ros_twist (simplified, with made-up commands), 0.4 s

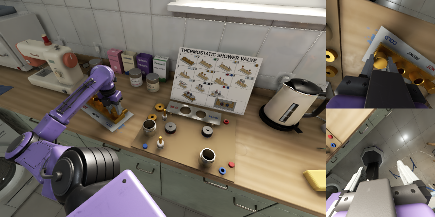R 354 -234 268, 0 0 -100, 0 -100 0, 94. L 268 594 69, 0 0 -100, -54 84 0, 37. Base. Head 47 46. Camera 105 60 603, 47 51 -72, 74 -68 0

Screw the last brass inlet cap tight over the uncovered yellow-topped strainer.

right_twist: {linear: {x: 0.000, y: 0.000, z: 0.000}, angular: {x: 0.00, y: 0.00, z: 0.00}}
right_gripper: {position: 0.094}
left_twist: {linear: {x: -0.001, y: 0.001, z: 0.000}, angular: {x: 0.00, y: 0.00, z: 0.44}}
left_gripper: {position: 0.047}
cmd_vel: {linear: {x: 0.000, y: 0.000}, angular: {z: 0.000}}
head: {pan: 0.00, tilt: 0.00}
